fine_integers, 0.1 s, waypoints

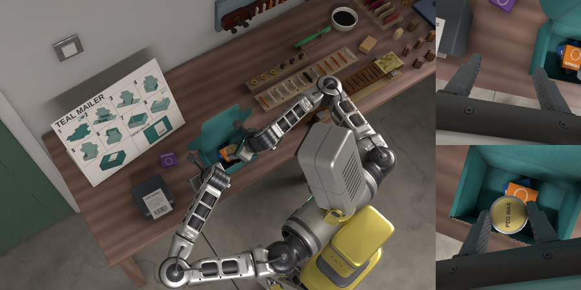R 438 21 105, 47 18 -87, 36 -93 0, 48. L 429 193 157, 49 -7 -87, -14 -99 0, 70. Base. Camera -59 572 1638, 32 -30 -90, -68 -74 1
43778,2131,10492,-28950,-5446,-7777,4782,42908,19295,15678,29967,-2158,7886,6966,0,0,0

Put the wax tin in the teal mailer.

45621,1638,8500,-28960,-5387,-7691,4394,42923,19269,15670,29922,-2148,7973,6966,-4,10,0
